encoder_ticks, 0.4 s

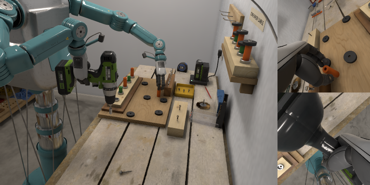R joints 54 57 -50 128 84 -99 148, 346 -183 256, -8 73 -68, 7 -67 -74, 0, tips 15 58 109, 21 44 88, 5 37 78. L joints 74 26 -99 42 131 -48 -73, 583 201 86, 0 0 -100, -39 92 0, 32, tips 15 -24 124, 21 -70 125, 4 -71 125. Torso joints 446. Base. Camera 748 -1034 648, -20 88 -44, 97 24 3
2667,2694,1480,3510,3006,925,3729,0,15,58,109,21,44,88,5,37,78,2889,2347,919,2522,3539,1505,1214,32,15,-24,124,21,-70,125,4,-71,125,446,0,0,2048

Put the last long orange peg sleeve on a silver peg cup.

2675,2694,1480,3522,2998,915,3739,0,20,90,80,19,33,75,6,35,69,2882,2345,923,2518,3537,1508,1209,32,15,-24,124,21,-70,125,4,-71,125,447,0,0,2048
